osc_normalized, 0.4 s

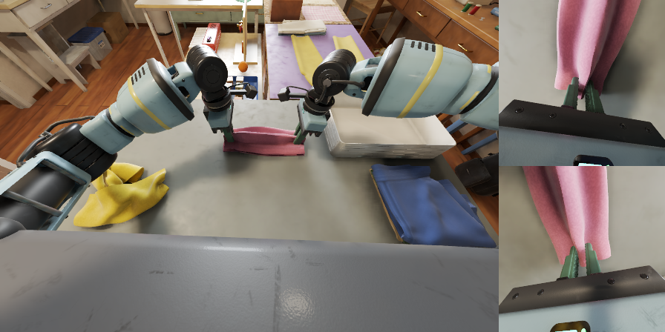R 548 -136 26, 0 12 -99, 100 1 0, 14. L 547 74 31, 0 -14 -99, -100 0 0, 13. Base. Camera 201 2 431, 51 2 -86, 4 -100 0

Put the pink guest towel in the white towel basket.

[0.008, -0.009, 0.266, 0.000, 0.000, 0.000, 0.87, 0.007, -0.009, 0.253, 0.005, -0.002, 0.015, 0.88, 0.000, 0.000, 0.000]
